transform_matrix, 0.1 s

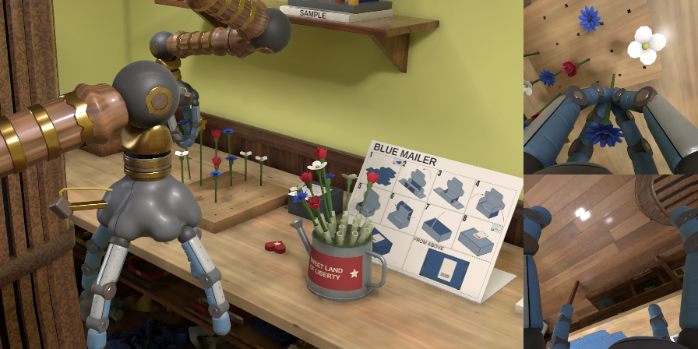R 496 -232 328, 0 0 -100, 0 100 0, 195, tips 0 -110 179, 109 0 179, 0 109 179, -109 0 179. L -141 746 191, 20 6 -98, 20 -98 -2, 0, tips 0 9 179, 10 0 178, 0 -11 179, -9 0 179. Camera 1037 -911 816, -46 82 -34, 87 49 2
right matrix: -1.000 0.000 -0.001 0.496 0.000 1.000 -0.002 -0.232 0.001 -0.002 -1.000 0.328; gripper: 0.195; thumb: 0.000 -0.110 0.179; index: 0.109 0.000 0.179; middle: 0.000 0.109 0.179; ring: -0.109 0.000 0.179
left matrix: 0.960 0.200 0.196 -0.141 0.192 -0.980 0.057 0.746 0.203 -0.017 -0.979 0.191; gripper: 0.000; thumb: 0.000 0.009 0.179; index: 0.010 0.000 0.178; middle: 0.000 -0.011 0.179; ring: -0.009 0.000 0.179

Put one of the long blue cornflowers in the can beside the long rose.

right matrix: -1.000 0.001 -0.002 0.497 0.001 1.000 -0.001 -0.232 0.002 -0.001 -1.000 0.327
left matrix: 0.970 0.165 0.180 -0.122 0.159 -0.986 0.044 0.736 0.185 -0.014 -0.983 0.222; thumb: 0.000 0.001 0.174; index: -0.002 0.000 0.171; middle: 0.000 0.002 0.172; ring: 0.004 0.000 0.172
